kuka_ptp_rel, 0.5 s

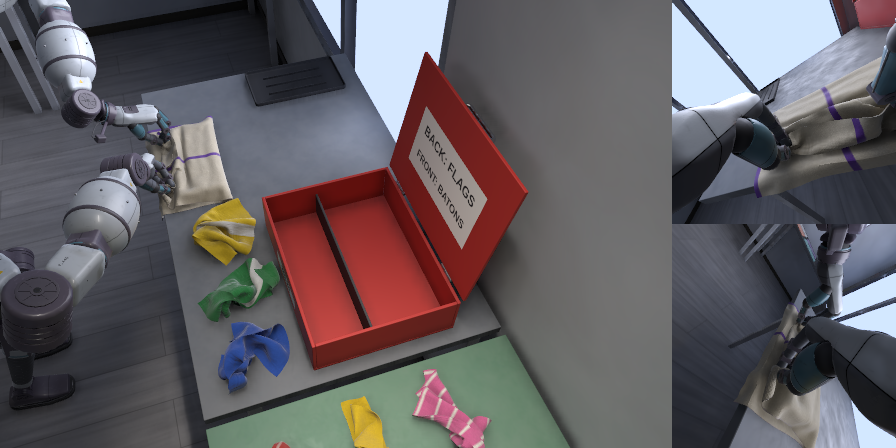R joints 105 50 -96 120 61 -36 -20, 637 -37 34, 41 2 -91, -1 100 2, 0, tips 23 54 150, 30 72 154, 6 68 152. L joints 120 48 -122 130 15 -83 114, 650 168 32, 27 7 -96, -94 -19 -28, 0, tips 21 -53 151, 28 -71 155, 6 -66 152. Torso joints 404. Base. Camera 737 -1238 1254, 20 59 -78, 95 -32 0

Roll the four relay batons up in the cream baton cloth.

R: PTP_REL {A1 0.36, A2 -0.51, A3 0.02, A4 -1.49, A5 1.69, A6 0.38, A7 -1.61}
L: PTP_REL {A1 -0.09, A2 -0.20, A3 0.61, A4 -1.21, A5 0.46, A6 0.87, A7 -0.65}
